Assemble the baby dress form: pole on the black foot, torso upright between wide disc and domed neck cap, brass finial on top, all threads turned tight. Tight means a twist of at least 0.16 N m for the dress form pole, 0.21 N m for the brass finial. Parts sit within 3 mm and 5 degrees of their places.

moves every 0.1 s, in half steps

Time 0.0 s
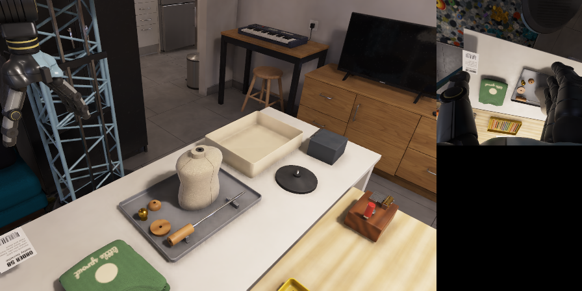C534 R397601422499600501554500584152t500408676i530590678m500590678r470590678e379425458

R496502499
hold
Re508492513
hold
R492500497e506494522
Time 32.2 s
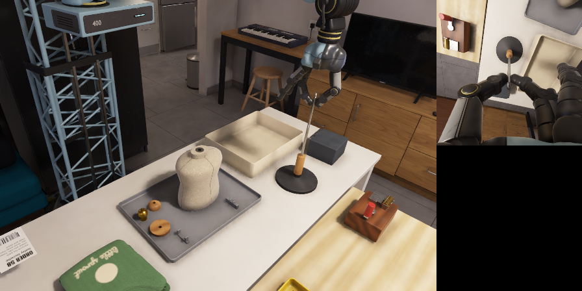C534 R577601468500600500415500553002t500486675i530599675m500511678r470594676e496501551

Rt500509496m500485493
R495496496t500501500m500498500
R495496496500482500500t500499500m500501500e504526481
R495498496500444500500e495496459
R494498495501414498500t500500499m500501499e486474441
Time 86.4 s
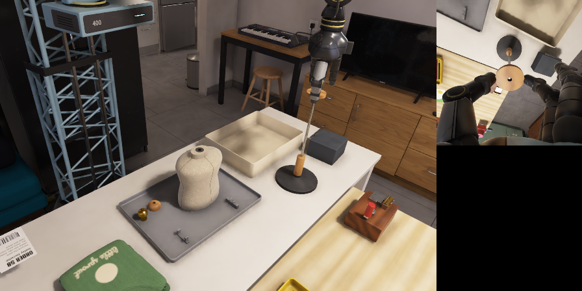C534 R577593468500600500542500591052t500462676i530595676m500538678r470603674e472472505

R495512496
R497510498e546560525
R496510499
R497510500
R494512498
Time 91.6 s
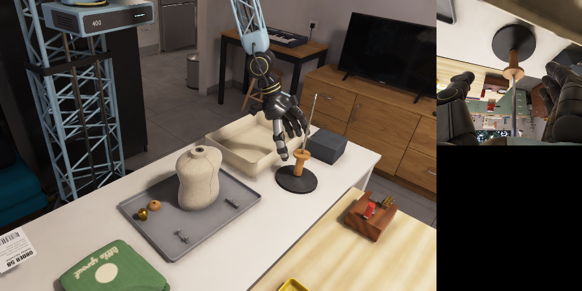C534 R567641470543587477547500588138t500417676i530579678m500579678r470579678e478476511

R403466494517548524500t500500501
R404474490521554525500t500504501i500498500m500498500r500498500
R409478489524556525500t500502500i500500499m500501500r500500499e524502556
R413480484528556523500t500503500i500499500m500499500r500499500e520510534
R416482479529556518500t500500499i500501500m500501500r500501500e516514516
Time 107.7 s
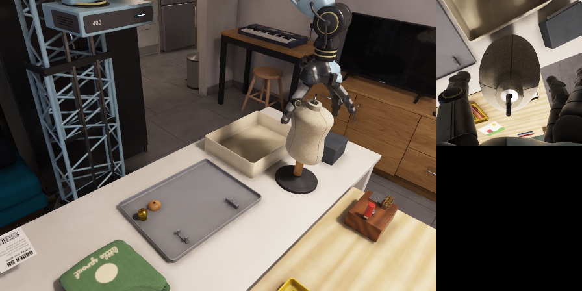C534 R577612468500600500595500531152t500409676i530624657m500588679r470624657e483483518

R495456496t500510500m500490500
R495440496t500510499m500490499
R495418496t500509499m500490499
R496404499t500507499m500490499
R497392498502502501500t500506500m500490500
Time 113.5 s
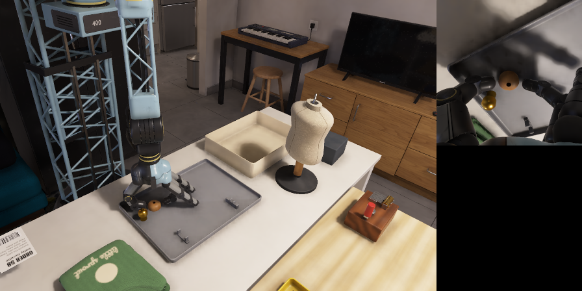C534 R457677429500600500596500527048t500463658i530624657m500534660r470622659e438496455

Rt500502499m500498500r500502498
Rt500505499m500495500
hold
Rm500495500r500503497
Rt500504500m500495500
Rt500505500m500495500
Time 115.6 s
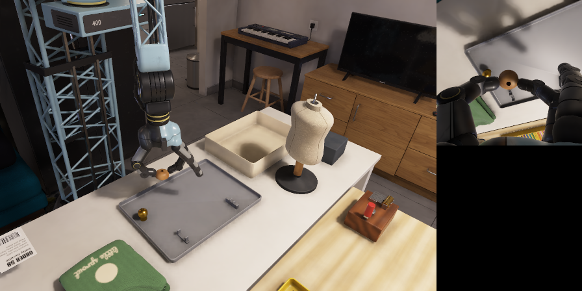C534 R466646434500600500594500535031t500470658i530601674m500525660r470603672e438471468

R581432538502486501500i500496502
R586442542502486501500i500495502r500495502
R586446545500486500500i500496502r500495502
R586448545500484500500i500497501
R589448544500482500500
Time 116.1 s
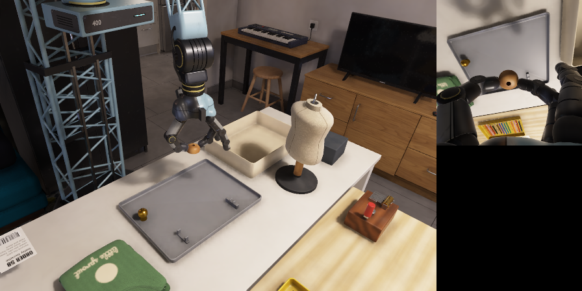C534 R489630445500600499588500547031t500470658i530596676m500525660r470595676e448459485

R590448543503484500500
R590446543503484500500
R588446539500482500500
R590446535500482500500
R593448532500482500500e562512574
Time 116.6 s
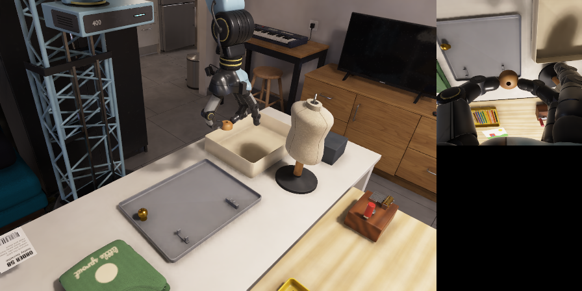C534 R513616456500600500580501560031t500470658i530595676m500525660r470595676e454453500

R594446523501482498500e560518568
R596446520501482498500e560526558
R596446514500484500500
R598448511500484500500
R597448508501484498500
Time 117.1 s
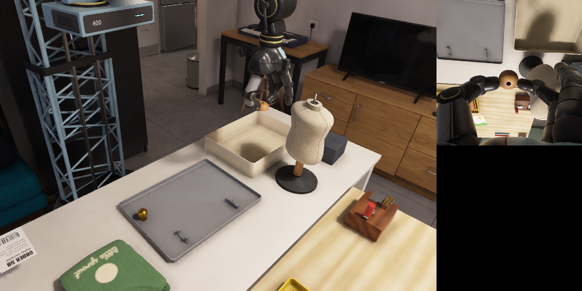C534 R539601461500600500569501572031t500470658i530595676m500525660r470595676e460454509

R596446507501484498500
R595446504500486500500
R599448507500486500500
R600448508501486498500
R597450506501488498500
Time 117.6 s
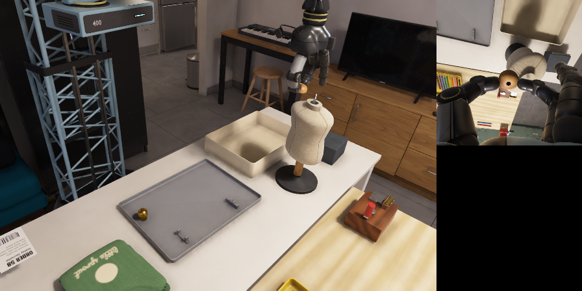C534 R566587464499600500560500580031t500470658i530595676m500525660r470595676e468461511

R588458504501490498500
R578474504500492500500
R558502502500494500500
R536524501500496497500
R511534498500498497500
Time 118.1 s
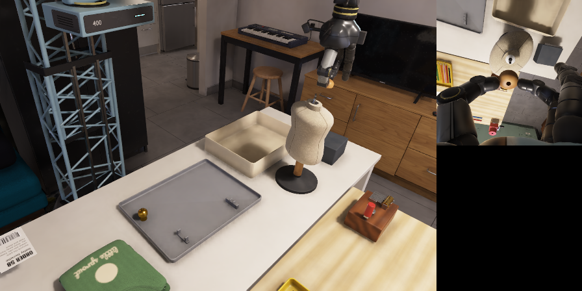C534 R582585465499600500555500584031t500470658i530595676m500525660r470595676e476475510

R500526497500498497500
R494516498
hold
hold
hold
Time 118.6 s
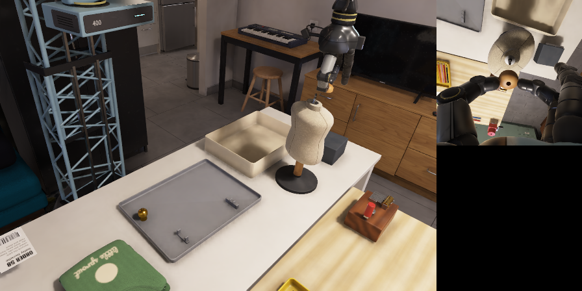C534 R582588465500600500554500584031t500470658i530595676m500525660r470595676e477476510

hold
hold
R495498496
hold
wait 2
R488504503
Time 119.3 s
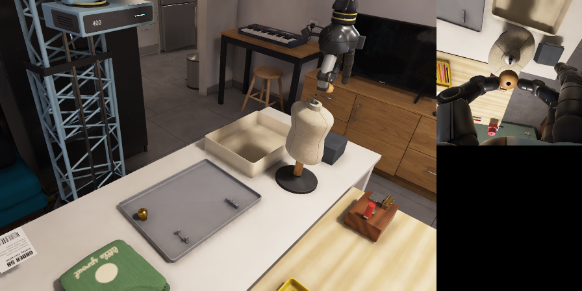C534 R582588465500600500554500584031t500470658i530595676m500525660r470595676e477476510

R479510512
R473514517
R472516519e532534531
R480514510
R489512505
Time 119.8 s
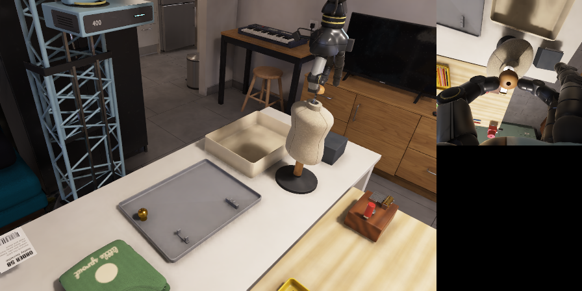C534 R577591469500600500554500584031t500470658i530595676m500525660r470595676e475471513

R494508498
hold
hold
hold
R496502499
R496506499
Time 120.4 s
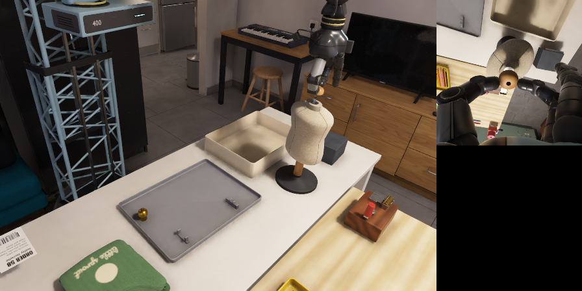C534 R577592469500600500554500584031t500470658i530595676m500525660r470595676e476471513

R496510499
R495512496
R495512496
R495510496
R496510499
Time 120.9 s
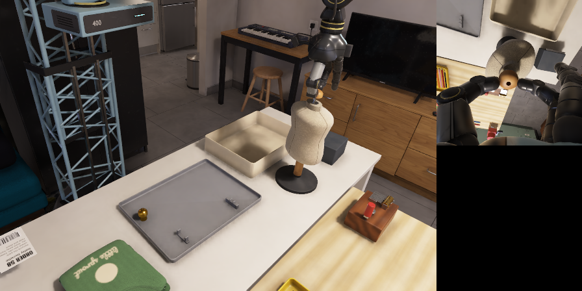C534 R577595469500600500554500584031t500470658i530595676m500525660r470595676e476473512

R496512499
R497512498
R497512498
R497510498
R496512499
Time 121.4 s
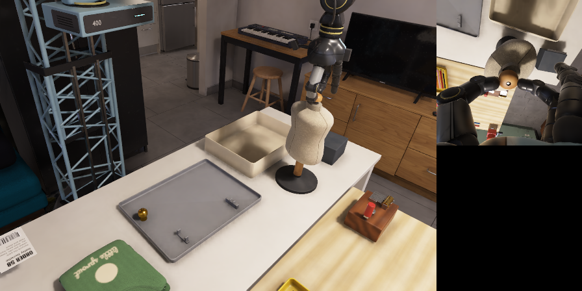C534 R577598469500600500554500584031t500470658i530595676m500525660r470595676e477474512

R494512498
R494514498
R497512498
R497512498
R496510499
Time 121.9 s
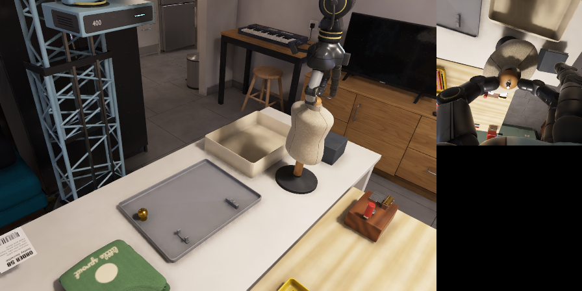C534 R577601469500600500554500584031t500470658i530595676m500525660r470595676e478476512

R494500501
R496500499
hold
hold
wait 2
Rt500506497i500499500m500492497
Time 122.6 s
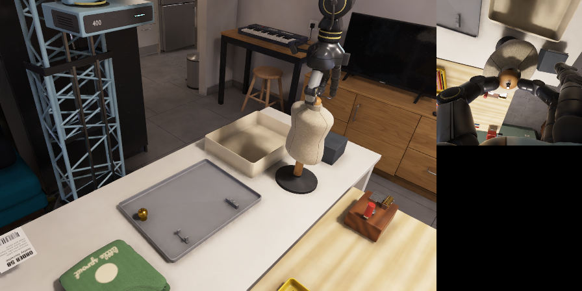C534 R577600469500600500554500584031t500470658i530595676m500525660r470595676e477476512

R495498496t500503499m500496499
Rt500499500i500501500m500499500
Ri500501500m500501500
R497498498
R497490498t500498500m500502500
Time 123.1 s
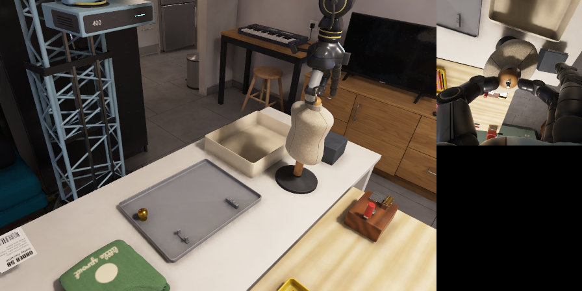C534 R577600469500600500554500584032t500470658i530596676m500525660r470595676e477475512

R494480498t500496500i500514492m500505500r500514493
R484466498t500497500i500519489r500520489
R468460497t500499500i500520488r500522486
R439470496501508498500i500516488r500516489
R412494496503516500500i500511492r500511491
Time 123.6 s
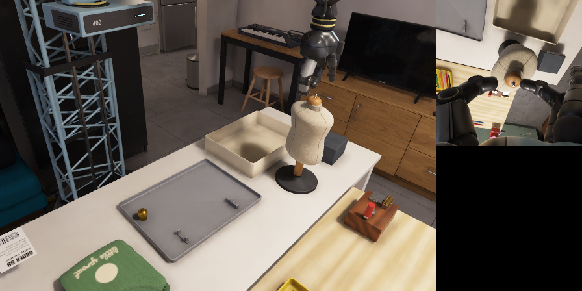C534 R569593469500600500557500582039t500467658i530619662m500530660r470620661e472467512

R396516494502524501500i500507494
R391530493502528501500i500504497r500502498
R390536495502530501500r500503497
R390536495500534500500i500501499r500503497
R390534495500536500500r500503497e512498528
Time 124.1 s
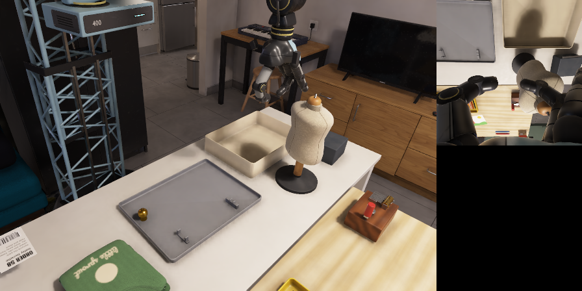C534 R542600468501600500577499564039t500467658i530624657m500530660r470619662e462454513

R390536495502538501500r500503497e515502528
R391536493502542501500r500506494
R391538491502544501500
R391538483502544501500
R393540477502544501500
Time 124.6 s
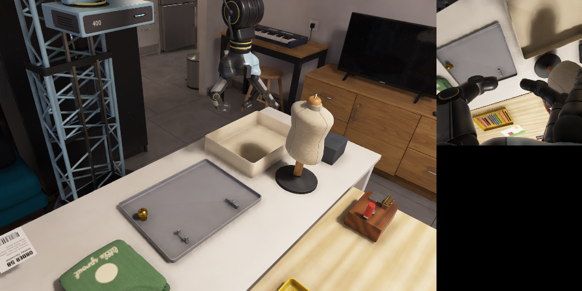C534 R515610465501600500595499530039t500467658i530625657m500530660r470619662e456448512

R397540468502546501500
R400540460502546501500
R403538450500548500500
R406538442500548500500
R412540434500546500500e529536487
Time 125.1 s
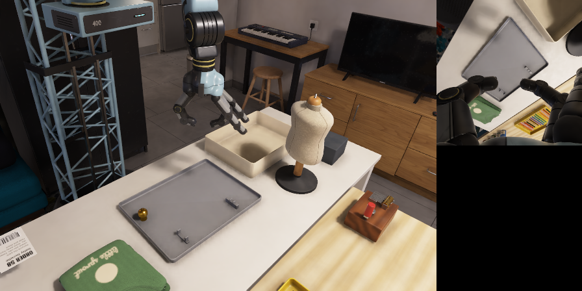C534 R491619453500600500599500488039t500467658i530625657m500530660r470619662e452450502

R415540429500546500500e531540485
R418538429500546500500e527540483
R417538428502544501500e524542480
R417538428500542500500e524542480
R418540429501542498500e522542479
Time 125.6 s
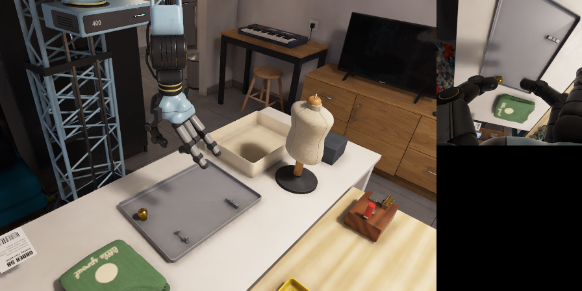C534 R471629435500600501586500450039t500467658i530625657m500530660r470619662e448458487

R420542430500540500500e521544478
R421548431500538500500e522548476
R428562439500536500500e523556475
R438574446498532499500e528564475
R455586463498528499500
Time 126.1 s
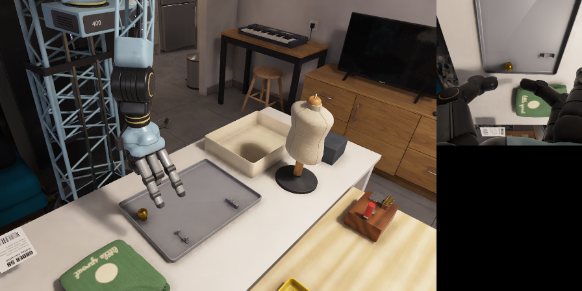C534 R453644419500600501566500425039t500467658i530625657m500530660r470619662e443471471

R471588479498524499500
R487580491500516500500
R494566498500512500500
R500548500
R497532500
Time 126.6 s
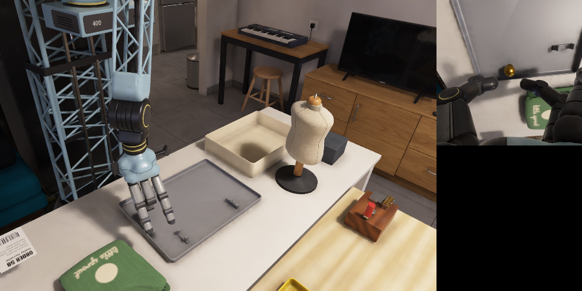C534 R451660417500600501556501417039t500467658i530625657m500530660r470619662e443486462

R497516500
hold
hold
hold
hold
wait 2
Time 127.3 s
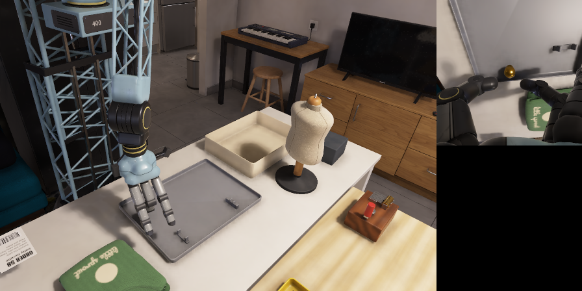C534 R451661417500600501556500417039t500467658i530625657m500530660r470619662e442487461

R497504500
hold
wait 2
R497516498
R495530496
R495544496500500500500
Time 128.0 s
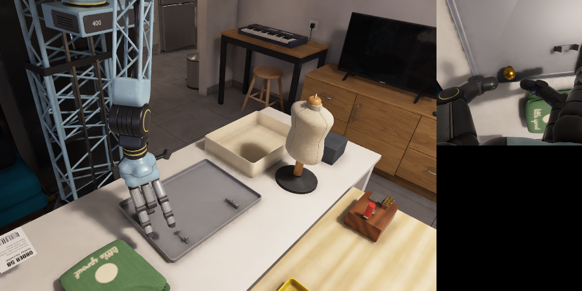C534 R451664417500600501556500417039t500467658i530625657m500530660r470619662e442490460

R495550496
R497546498
R497538500
R497526500
R497518500
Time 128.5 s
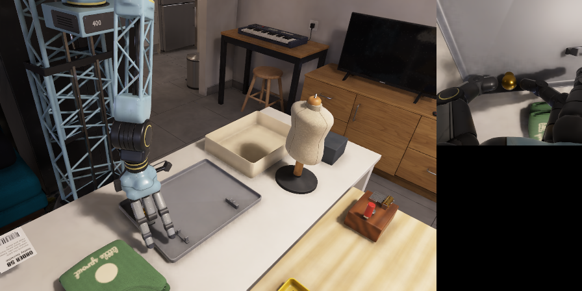C534 R451674417500600501556501417039t500467658i530625657m500530660r470619662e442498457

hold
hold
hold
Rt500504500m500496500
Rt500506500m500495500
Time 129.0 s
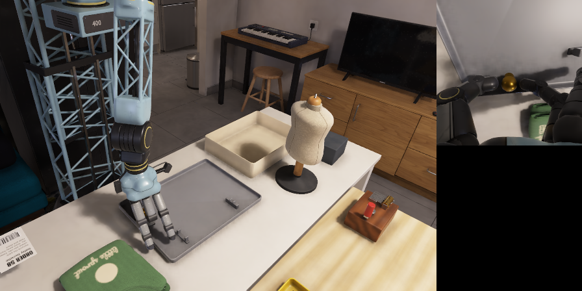C534 R451675417500600500556500417036t500469658i530625657m500529660r470619662e442499457

Rm500495500
Rm500495500
Rt500503500m500495500
Rm500495500
Rt500503499m500495500
Rt500500499m500498499
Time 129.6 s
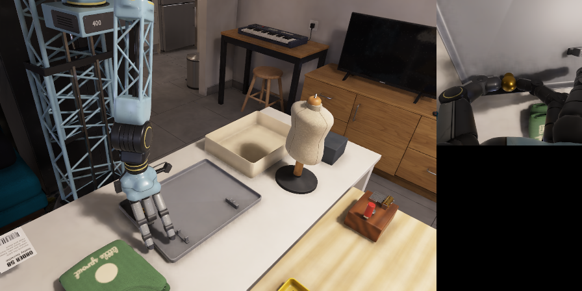C534 R451675417500600500556500417024t500474659i530625657m500522661r470619662e442499457

R497504500t500502498i500496504m500494497r500503497
Rt500505497i500493506m500490495r500499501
R497500500t500506496i500493506m500489494r500496503
R496490499t500508497i500492506m500489495r500494504
R500478500i500492506m500489495r500494505
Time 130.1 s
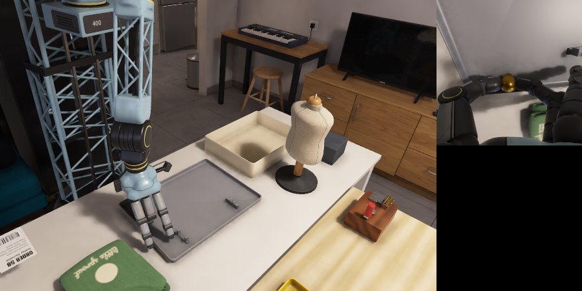C534 R451673417500600500556500417022t500474657i530616664m500520659r470613667e442498457

R508466503i500492506r500492505e564470556
R522456511500494500500i500492505r500492505
R540448519500482500500i500492505r500493504
R557444526500466500500i500492505r500493504
R573440533500454500500i500492505r500494503
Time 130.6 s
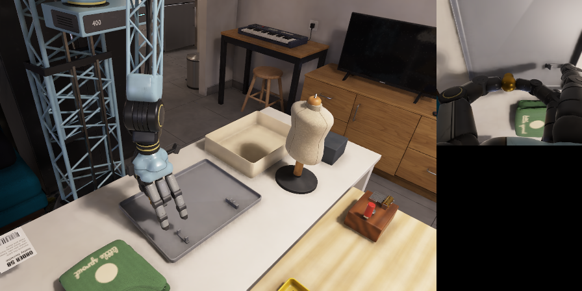C534 R461660421501600500569499428022t500475658i530604672m500520660r470602673e446487464

R584440538502444501500
R588438539502438501500i500497501r500496502
R586440537500432500500r500496502
R585440536500428500500
R582442537500426500500i500497501e563470587
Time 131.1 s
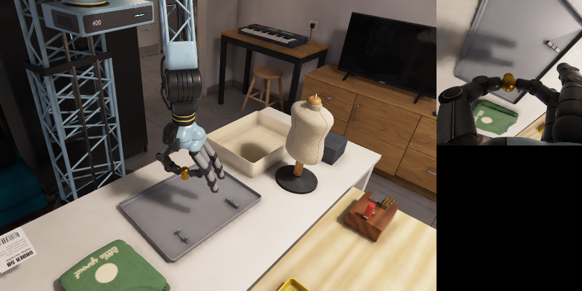C534 R484644431501600500598499479022t500475658i530599674m500520660r470597676e453474477

R582442537502426501500i500496502r500498500e558474584
R579444534500426500500
R574446531500426500500
R571448529500426500500
R569448530500424500500
